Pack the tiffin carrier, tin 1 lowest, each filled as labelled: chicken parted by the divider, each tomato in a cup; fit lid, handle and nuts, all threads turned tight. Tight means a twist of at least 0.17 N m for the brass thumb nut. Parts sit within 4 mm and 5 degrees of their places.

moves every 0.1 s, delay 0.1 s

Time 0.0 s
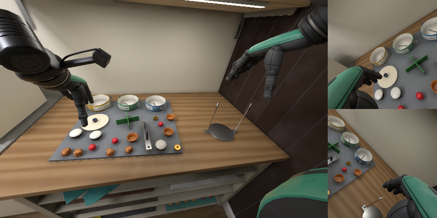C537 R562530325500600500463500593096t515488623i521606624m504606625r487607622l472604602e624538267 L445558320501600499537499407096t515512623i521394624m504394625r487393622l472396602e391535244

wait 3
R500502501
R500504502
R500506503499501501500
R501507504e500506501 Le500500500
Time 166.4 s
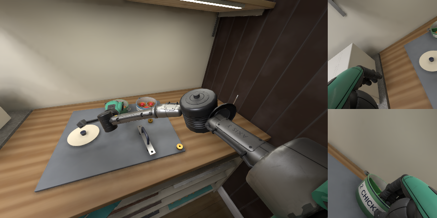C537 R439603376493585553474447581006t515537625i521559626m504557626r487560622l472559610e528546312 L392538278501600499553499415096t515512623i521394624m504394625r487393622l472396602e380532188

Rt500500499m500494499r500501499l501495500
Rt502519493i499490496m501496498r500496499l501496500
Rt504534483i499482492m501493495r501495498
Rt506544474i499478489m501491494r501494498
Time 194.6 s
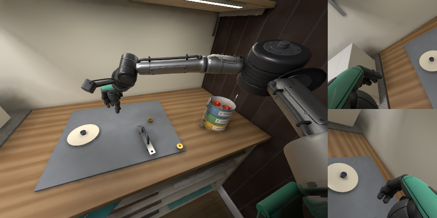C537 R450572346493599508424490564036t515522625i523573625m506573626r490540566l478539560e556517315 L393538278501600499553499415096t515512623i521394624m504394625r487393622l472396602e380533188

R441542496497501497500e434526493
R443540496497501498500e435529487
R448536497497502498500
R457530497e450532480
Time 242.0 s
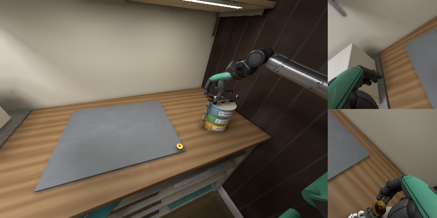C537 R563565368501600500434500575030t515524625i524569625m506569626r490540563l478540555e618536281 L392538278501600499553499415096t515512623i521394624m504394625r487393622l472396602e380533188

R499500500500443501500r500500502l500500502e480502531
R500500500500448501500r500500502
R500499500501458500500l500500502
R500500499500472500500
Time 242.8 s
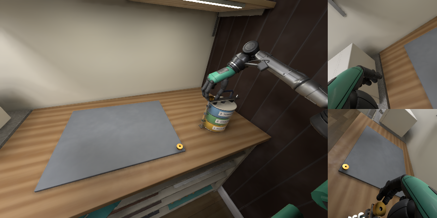C537 R562565367499600501400499493030t515524625i524569625m506569626r490540566l478540559e607537295 L392538278501600499553499415096t515512623i521394624m504394625r487393622l472396602e380533188

Rt500504500i500497500m500496500l500499501
R500500500500502500500t500506500i500495500m500494500
R500500500500504500500t500506500i500495500m500494500
R500500500500510500500t500506500i500495500m500494500
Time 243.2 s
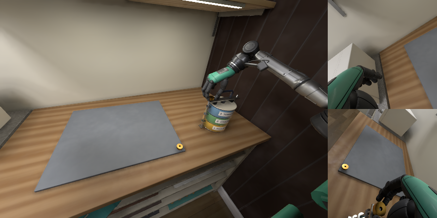C537 R562565367499600501400499495023t515527625i524566625m506566626r490540566l478539560e607537295 L393538278501600499553499415096t515512623i521394624m504394625r487393622l472396602e380533188

R500500500500519500500t500502499i499499500m500497499
R501500500500534500500t501507498i499498499m500496498r500500499l501500499
R501500500500547500500t501511496i499496498m500495497r500500497l501500497
R501500500500554500500t501513496i499494498m499494497
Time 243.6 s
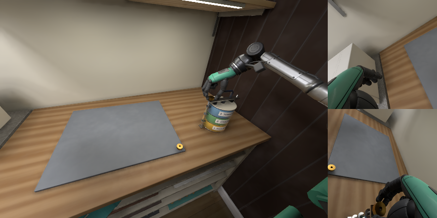C537 R562565368500600500404500528022t515528625i524565626m507565626r490540566l479539559e612537290 L393538278501600499553499415096t515512623i521394624m504394625r487393622l472396602e380533188

R501500500500556500500t501512497m499493497r500500497l501500497
R501499500501556500500r500500497l501500497
R501499500501556500500r500500497
R501500501501556500500r500500497l500500498
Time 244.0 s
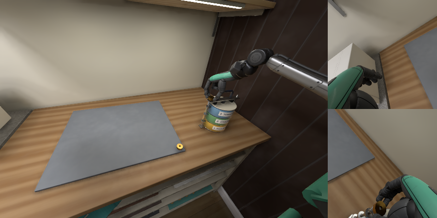C537 R563565368501600500458500591020t516530624i524565625m506564625r490540561l479539555e619536278 L393538278501600499553499415096t515512623i521394624m504394625r487393622l472396602e380533188

R501500501500556501500t500510497r500500497l500500498
R501499501500556500500
R502499501500555500500m500494498r500501498l500501498e480502532
R502499501501547500500
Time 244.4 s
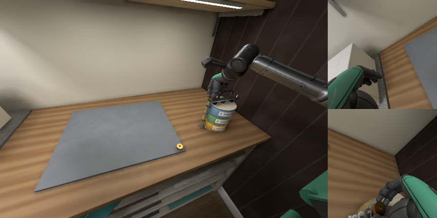C537 R563565368500600500523500597020t516529624i524565625m506564625r490539559l479539553e617537283 L393538278501600499553499415096t515512623i521394624m504394625r487393622l472396602e380533188

R502499500501536500500
R502499499500521500500t499512497m500496499r500501499l500501499
hold
hold
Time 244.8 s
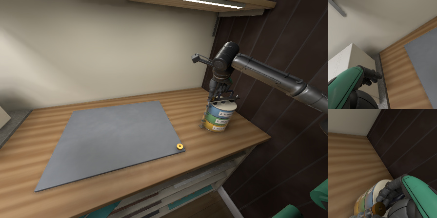C537 R563565367500600501562500578021t515528624i524564625m506563625r490541558l479541552e610537292 L393538278501600499553499415096t515512623i521394624m504394625r487393622l472396602e380533188

Rr499501499l500501499
hold
R502499500500498500500t500506499i500498500m500498499
R502499500500497500500t500499500i500499500m500499500r501499501l500499501
R502499500499493500500i500501500m500501500
R501500500499487500500t500499500i500502500m500502500
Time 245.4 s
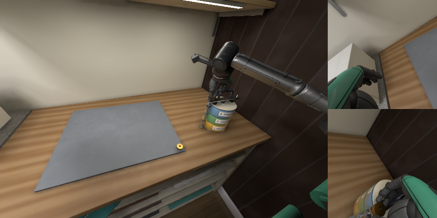C537 R563565368500600501561499579022t516527625i524564625m506563626r490541557l478541551e610537292 L393538278501600499553499415096t515512623i521394624m504394625r487393622l472396602e380533188

R500500500499475500500t499499500i500503500m500503500
R500500499500459500500t499498500i500503500m500504500
R500500499500448501500i500503500
R500500499500443501500m500503500
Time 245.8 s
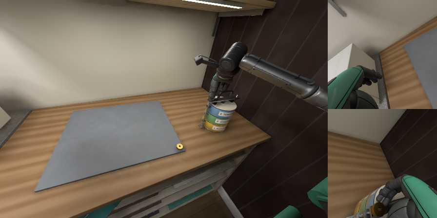C537 R563565368501600500534500594027t516525625i524567625m506566626r491540558l478541552e614537287 L393538278501600499553499415096t515512623i521394624m504394625r487393622l472396602e380533188

R499499500500442501500t499500500m500502500r499500503l501499502
R499499500501442501500r499499504l501498503
R499499500501442501500l501499505
R500499500501443502500r500500505
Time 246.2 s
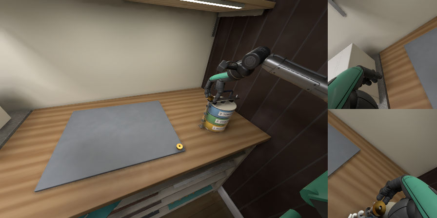C537 R563565368502600500458501591030t515524625i524569625m506569626r490540560l479539554e619536279 L392538278501600499553499415096t515512623i521394624m504394625r487393622l472396602e380533188

R500499501500443502500l500500503
R500499501500443501500r500501503e479502533
R499499500500448501500r500500502l500500502
R499498500501458501500
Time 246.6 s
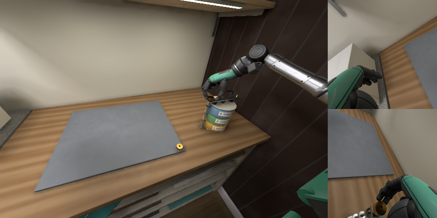C537 R563565367500600500406500535030t515524625i524569625m506569626r490540565l479539558e614537287 L392538278501600499553499415096t515512623i521394624m504394625r487393622l472396602e380533188

R500500499500472500500r500500501
R500500500500487500500l500500501
R500499500500496500500
hold
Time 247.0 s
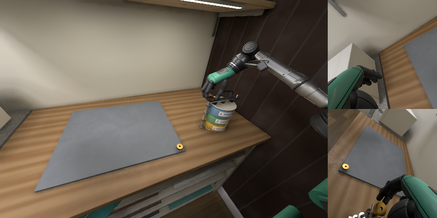C537 R562565367499600500400499493030t515524625i524569625m506569626r490540566l479539559e607538295 L392538278501600499553499415096t515512623i521394624m504394625r487393622l472396602e380533188

hold
R500500500500503500500t500504500i500497500m500496500
R500500500500505500500t500506500i500495500m500494500
R501500500500511500500t500506500i500495500
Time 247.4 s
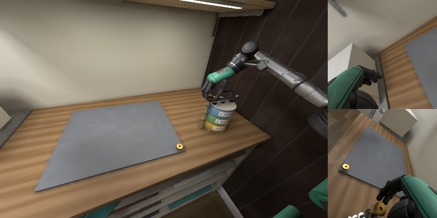C537 R562565367499600500400499494029t515524625i524568625m506569626r490540566l478539560e607538295 L392538278501600499553499415096t515512623i521394624m504394625r487393622l472396602e380533188

R500499500500519500500t500501500i500494500m500494500
R500500500500533499500t500502499i500499500m500498499
R500500500500546499500t501507498i499498499m500496498r500500499l501500499
R501500500501554500500t501512497i499497499m500496498r500500497l501500498
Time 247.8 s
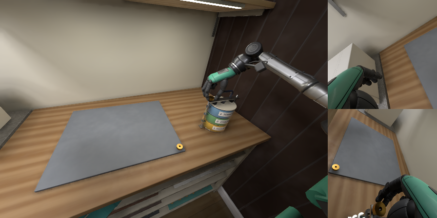C537 R562565368500600500402500520023t514526625i524564626m506564626r490540566l478539560e611537290 L392538278501600499553499415096t515512623i521394624m504394625r487393622l472396602e380533188

R501500500501556501500t502514496i499494498m499494497l501500497
R501500500501556501500t501513497r500500497
R500499500500556501500r500500497l501500497
R500499500500556500500m500494498r500500497
